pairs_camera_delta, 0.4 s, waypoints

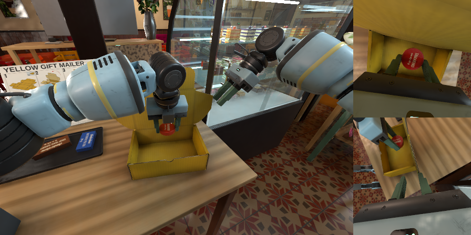R 148 -64 478, -59 70 40, -9 -56 83, 32. L -32 36 464, -4 67 74, 99 -9 13, 54. Base. Camera 407, 0 -83 -56

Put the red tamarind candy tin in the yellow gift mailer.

R: position x=+1 y=-1 z=+1 | L: position x=+0 y=+61 z=+53 rotation rx=-0.4 ry=-0.4 rz=+0.2 grip=-2 | base forward=+0 left=+1 turn_left=+0.0
